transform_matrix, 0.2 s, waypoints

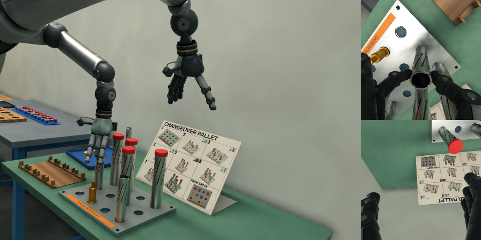R 562 -426 426, 35 0 -94, 1 100 0, 126, tips 0 -75 145, 23 74 147, 0 74 147, -23 74 147. L 496 -63 158, -1 1 -100, 76 64 0, 25, tips 0 22 144, 23 -84 143, 0 -20 146, -23 -79 145. Base. Camera -156 -985 524, 76 63 -18, 65 -75 12
right matrix: -0.937 0.006 0.349 0.562 0.007 1.000 0.002 -0.426 -0.349 0.004 -0.937 0.426; gripper: 0.126; thumb: 0.000 -0.075 0.145; index: 0.023 0.074 0.147; middle: 0.000 0.074 0.147; ring: -0.023 0.074 0.147
left matrix: -0.644 0.765 -0.008 0.496 0.765 0.644 0.011 -0.063 0.013 0.001 -1.000 0.158; gripper: 0.025; thumb: 0.000 0.022 0.144; index: 0.023 -0.084 0.143; middle: 0.000 -0.020 0.146; ring: -0.023 -0.079 0.145
base: 0.000 0.000 0.000

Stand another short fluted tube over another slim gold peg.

right matrix: -0.937 0.006 0.348 0.562 0.007 1.000 0.002 -0.425 -0.348 0.004 -0.937 0.425
left matrix: -0.637 0.771 0.002 0.497 0.771 0.637 0.013 -0.064 0.009 0.010 -1.000 0.157; gripper: 0.024; thumb: 0.000 0.023 0.144; index: 0.023 -0.084 0.142; middle: 0.000 -0.021 0.146
base: 0.000 0.001 0.000
